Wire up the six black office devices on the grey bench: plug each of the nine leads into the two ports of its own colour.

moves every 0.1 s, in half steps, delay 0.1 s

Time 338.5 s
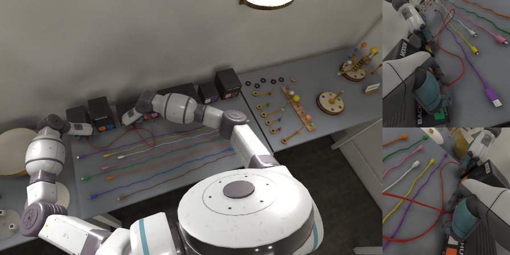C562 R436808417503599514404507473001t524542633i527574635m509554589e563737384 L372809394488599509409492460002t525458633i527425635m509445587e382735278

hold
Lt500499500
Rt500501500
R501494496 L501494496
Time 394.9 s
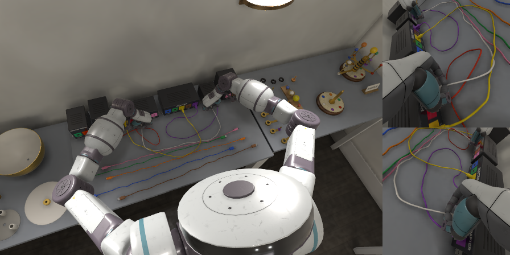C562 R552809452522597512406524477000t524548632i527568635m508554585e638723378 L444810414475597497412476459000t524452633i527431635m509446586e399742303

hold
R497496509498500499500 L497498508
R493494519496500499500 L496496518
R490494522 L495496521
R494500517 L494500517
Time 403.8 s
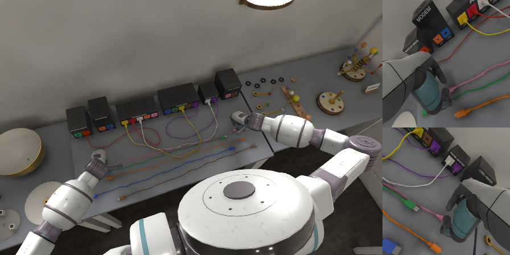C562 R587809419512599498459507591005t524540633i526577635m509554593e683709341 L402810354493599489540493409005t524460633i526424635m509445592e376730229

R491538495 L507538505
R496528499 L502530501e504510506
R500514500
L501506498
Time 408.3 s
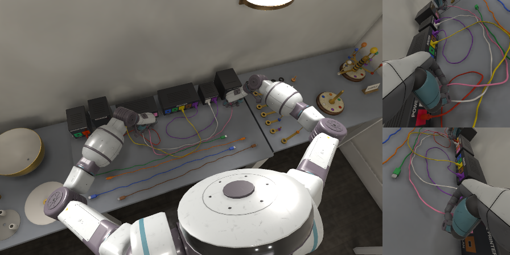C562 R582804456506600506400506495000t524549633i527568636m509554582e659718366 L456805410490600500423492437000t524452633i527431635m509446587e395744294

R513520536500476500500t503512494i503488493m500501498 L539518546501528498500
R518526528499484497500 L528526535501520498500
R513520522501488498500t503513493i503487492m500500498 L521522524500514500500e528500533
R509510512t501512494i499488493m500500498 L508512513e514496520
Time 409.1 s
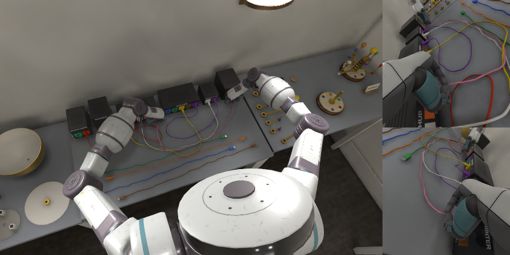C562 R585809464505600507403506475000t522549633i527567636m509556579e647723373 L466810422491600502410492458000t524452633i527431635m509446587e406745309

Lm500500498
hold
R501504504498500499500 L499498504498500499500
R498510512496500499500 L495496513496500499500
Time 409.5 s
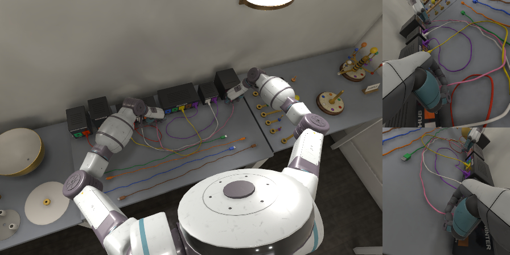C562 R585809464505600507403506475000t522549633i527567636m509556579e647723373 L466810422491600502410492457000t524452633i527431635m509446585e406745309

R495514520494500498500 L495496520494500498500
R493510519 L496498518
R495502515 L495500513
R494496511 L494498511
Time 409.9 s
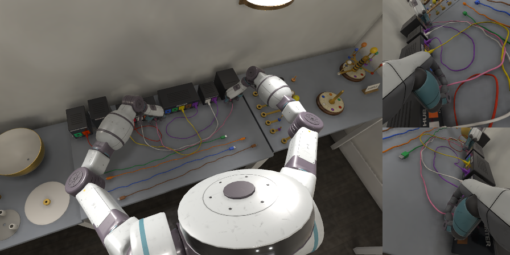C562 R584811467505600504403506475000t522549633i527567636m509556579e641724376 L465809425492600499410492458000t524452633i527431635m509446585e408744312

R494490511t503507497i501493496 L497498509
R492490510t503509496i502492495 L498498512
R492490510t503510495i502490494 L497500514
Rt503511494i502489493 Lm500500501
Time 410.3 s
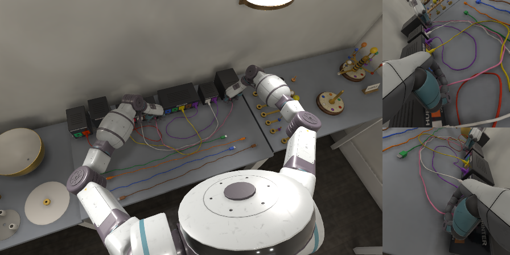C562 R584811468506600504403507475000t523549633i527567636m509556579e639724377 L465809426492600499410492458000t525452633i527431635m509446585e409744314

Rt503513494i502488493
Rt503514493i503487492
R492496510 Lm500500501
R492494510504500501500 L495502507502500501500
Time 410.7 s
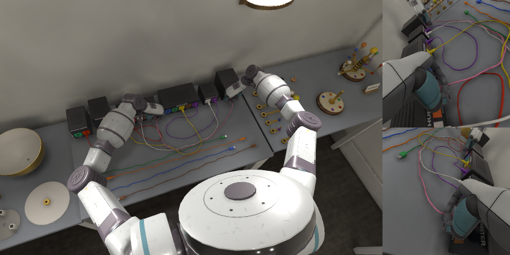C562 R584810468506600504403507475000t523549633i527567636m509556579e639724377 L465809427492600499410492458000t525452633i527431635m509446586e410744314

R488490511508498503500 L495502509506502502500m500500501
R487486512511496504500 L495502513509502503500
R483484517511496504500 L494500517511504504500
R484486522509498503500e503490503 L491500520511504504500
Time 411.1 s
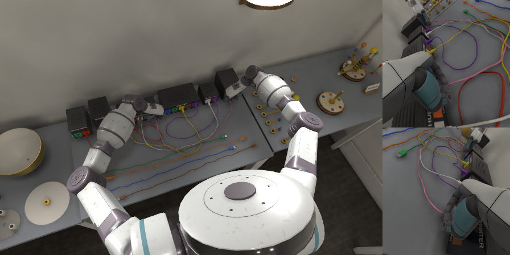C562 R583809468505600509404507474000t524549633i528567636m509556579e641724376 L465809427490599503409492459000t526452633i527431635m509446587e409744313

R480488527509498505500 L487500525509502503500
R484492528 L486502527
R488498523
hold
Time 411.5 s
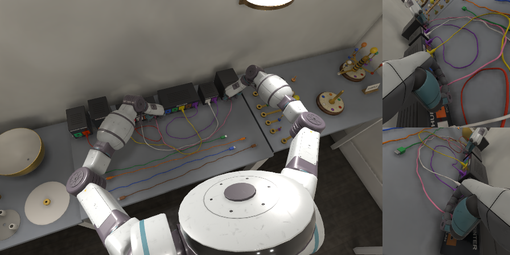C562 R581808470503599513404506472000t527548634i528568637m509556579e642723376 L464809429488599509408492461000t526452633i528431635m509446587e409745313

hold
R493498513502500501500 L492500512
R495498502 L494502504
R497500497 L496502499
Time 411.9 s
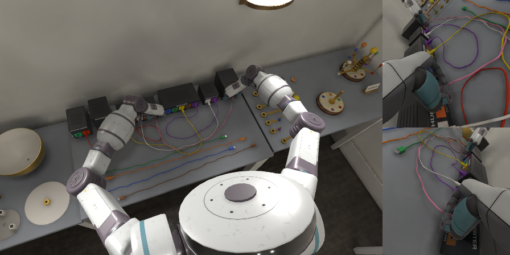C562 R581808470502599514404506472000t527548634i528568637m509556579e642723376 L464809429488599509408493461000t526452633i528431635m509446587e409745313

R499500491 L498502493
L498502493
R498500495 L499502496500500500500
Lt500496498i501505497
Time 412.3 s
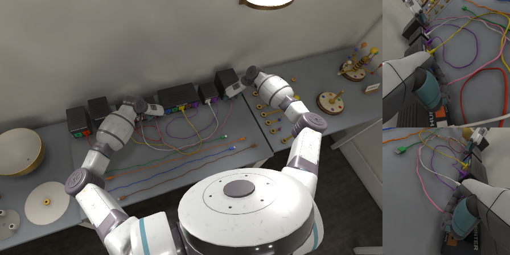C562 R581808469502599514404506473000t525548634i527567637m509556579e645723375 L464809428488599509409493460000t525452633i527431635m509446587e408745311

hold
R500498500 Lt500495498i501506497m500500499
hold
Lt501494497i501507497m500500498
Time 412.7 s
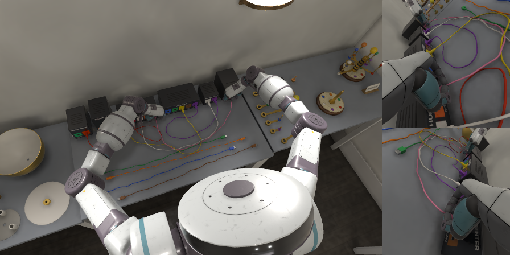C562 R582808469502599514404506473000t525549634i527567637m509556579e645723375 L464809428488599509409493460000t524451633i527431635m509446587e408745311

R499498497
R500500500 Lt502493497i502508496m500499498
hold
Lt502491496i502509495m500500498
hold
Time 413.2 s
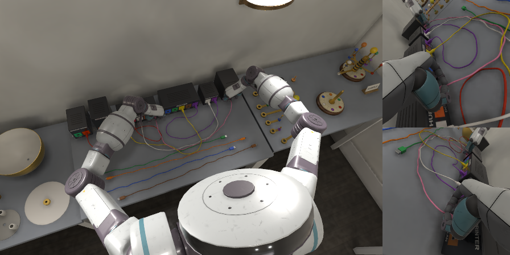C562 R582808469502599514404506473000t525549634i527567637m509556579e644723375 L464809428488599509409493460000t524451633i528431635m509445584e408745311

Rt501515492i503486491 Lt501490495i501510495m500500498
R500498500500500500500t501513493i502488492m500500501 Lt501493496i501508496m499500500
Rt500504496i501497495m500499506 Lt501499498i500501498m500500504
Rt500494499i500506498m500500507 Lt500506500i499494499m500500508
Rt499491500i499508499m500498510 Lt500508501i499492500m500499506
Rt499490501i499509500m500498506 Lt500509501i499492501m500498504
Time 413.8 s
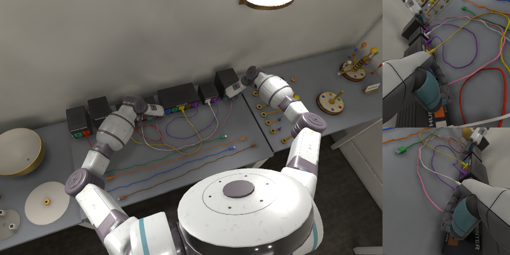C562 R582808469502599514404506473000t525548632i527569635m509555584e644723375 L464809428488599509409493460000t524453632i527430634m509446587e408745311

Rt499495501i499505501m500500507 Lt500505501i499497501m500500503
Rt500499500i500501500 Lt500502500
Lm500501502
L500500500t500499500
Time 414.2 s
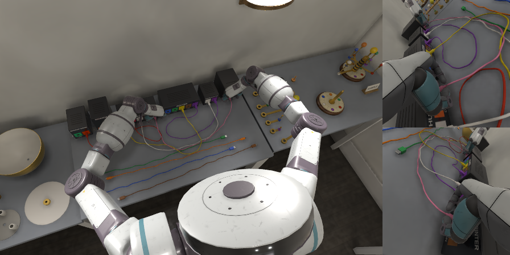C562 R582808469502599514404506473006t524539633i526577635m509554592e644723375 L464809427488599509409493460006t524461633i526423636m509445592e408745311

hold
R501490492500502500500 L500490494500498500500
R503474480500504500500 L503474484500496500500
R504466465500512500500 L503468469500488500500
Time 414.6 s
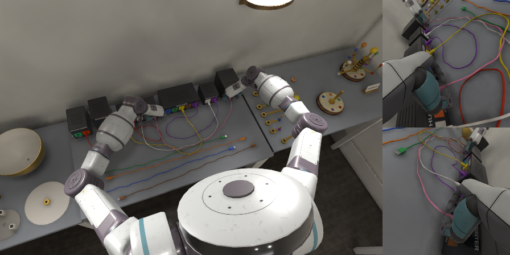C562 R582807468502599514404506474005t524540633i527576635m509555593e645723374 L464808427488599509409492459005t524460633i526424636m509445592e407745311

R504472448500524500500 L501472449500476500500
R500484441500532500500 L481484434500468500500
R495490443499536502500 L458488428501464498500
R488494449499538502500 L433496425501462498500
